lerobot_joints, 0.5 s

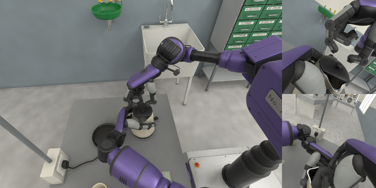R joints 73 46 -42 123 60 -95 64, 731 -249 244, 0 26 -97, 100 0 0, 20, tips 29 49 196, 29 115 197, 11 76 129, -17 70 115, -37 68 104. L joints 78 -9 -63 34 126 -81 -12, 704 -261 134, -86 -34 -38, -37 93 0, 130, tips 26 -4 218, 37 -159 219, 7 -160 219, -22 -161 213, -48 -157 191. Torso joints 302. Camera 766 302 938, -4 -68 -73, -100 8 -2
{"right_j1.pos": 73.1, "right_j2.pos": 46.3, "right_j3.pos": -42.2, "right_j4.pos": 123.1, "right_j5.pos": 60.5, "right_j6.pos": -94.8, "right_j7.pos": 64.2, "right_grip.pos": 12, "right_thumb_x.pos": 28.6, "right_thumb_y.pos": 49.0, "right_thumb_z.pos": 195.6, "right_index_x.pos": 29.3, "right_index_y.pos": 115.1, "right_index_z.pos": 197.2, "right_middle_x.pos": 11.0, "right_middle_y.pos": 75.9, "right_middle_z.pos": 128.9, "right_ring_x.pos": -17.2, "right_ring_y.pos": 70.2, "right_ring_z.pos": 114.9, "right_little_x.pos": -37.1, "right_little_y.pos": 68.3, "right_little_z.pos": 104.0, "left_j1.pos": 78.2, "left_j2.pos": -8.7, "left_j3.pos": -62.5, "left_j4.pos": 34.2, "left_j5.pos": 126.2, "left_j6.pos": -81.3, "left_j7.pos": -12.0, "left_grip.pos": 77, "left_thumb_x.pos": 26.2, "left_thumb_y.pos": -3.6, "left_thumb_z.pos": 217.8, "left_index_x.pos": 36.5, "left_index_y.pos": -159.3, "left_index_z.pos": 219.4, "left_middle_x.pos": 7.2, "left_middle_y.pos": -160.5, "left_middle_z.pos": 219.2, "left_ring_x.pos": -21.7, "left_ring_y.pos": -161.3, "left_ring_z.pos": 212.6, "left_little_x.pos": -48.1, "left_little_y.pos": -157.5, "left_little_z.pos": 190.7, "t1.pos": 302.4}

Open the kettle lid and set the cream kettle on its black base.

{"right_j1.pos": 72.5, "right_j2.pos": 46.4, "right_j3.pos": -42.4, "right_j4.pos": 123.3, "right_j5.pos": 59.9, "right_j6.pos": -94.4, "right_j7.pos": 64.4, "right_grip.pos": 13, "right_thumb_x.pos": 29.2, "right_thumb_y.pos": 47.5, "right_thumb_z.pos": 195.4, "right_index_x.pos": 29.2, "right_index_y.pos": 116.2, "right_index_z.pos": 197.4, "right_middle_x.pos": 10.9, "right_middle_y.pos": 76.0, "right_middle_z.pos": 129.6, "right_ring_x.pos": -17.2, "right_ring_y.pos": 70.2, "right_ring_z.pos": 115.5, "right_little_x.pos": -37.2, "right_little_y.pos": 68.4, "right_little_z.pos": 104.7, "left_j1.pos": 78.1, "left_j2.pos": -8.5, "left_j3.pos": -62.6, "left_j4.pos": 34.6, "left_j5.pos": 126.3, "left_j6.pos": -80.9, "left_j7.pos": -11.7, "left_grip.pos": 72, "left_thumb_x.pos": 26.2, "left_thumb_y.pos": -3.9, "left_thumb_z.pos": 217.8, "left_index_x.pos": 36.5, "left_index_y.pos": -149.6, "left_index_z.pos": 219.3, "left_middle_x.pos": 7.2, "left_middle_y.pos": -150.7, "left_middle_z.pos": 219.2, "left_ring_x.pos": -21.6, "left_ring_y.pos": -155.8, "left_ring_z.pos": 212.6, "left_little_x.pos": -48.6, "left_little_y.pos": -159.0, "left_little_z.pos": 190.3, "t1.pos": 302.4}
